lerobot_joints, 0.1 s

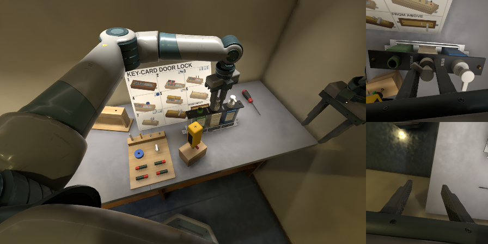R joints 90 55 -86 110 -89 93 -69, 569 -320 220, 0 0 -100, 84 55 0, 68. L joints 88 17 -94 85 88 -86 -66, 648 35 158, 0 0 -100, 72 -69 0, 33. Torso joints 764. Base. Camera 127 22 663, 59 20 -78, 31 -95 0
{"right_j1.pos": 89.6, "right_j2.pos": 55.2, "right_j3.pos": -86.0, "right_j4.pos": 109.6, "right_j5.pos": -89.2, "right_j6.pos": 93.2, "right_j7.pos": -69.1, "right_grip.pos": 53, "left_j1.pos": 88.3, "left_j2.pos": 17.2, "left_j3.pos": -93.6, "left_j4.pos": 85.4, "left_j5.pos": 88.5, "left_j6.pos": -85.9, "left_j7.pos": -65.7, "left_grip.pos": 26, "t1.pos": 763.9, "forward.pos": 0.0, "left.pos": 0.0, "turn_left.pos": 0.0}

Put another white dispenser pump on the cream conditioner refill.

{"right_j1.pos": 89.6, "right_j2.pos": 55.2, "right_j3.pos": -86.0, "right_j4.pos": 109.5, "right_j5.pos": -89.1, "right_j6.pos": 93.2, "right_j7.pos": -69.1, "right_grip.pos": 53, "left_j1.pos": 87.9, "left_j2.pos": 17.6, "left_j3.pos": -93.4, "left_j4.pos": 85.5, "left_j5.pos": 88.2, "left_j6.pos": -85.5, "left_j7.pos": -84.3, "left_grip.pos": 19, "t1.pos": 763.6, "forward.pos": 0.1, "left.pos": 0.0, "turn_left.pos": 0.0}
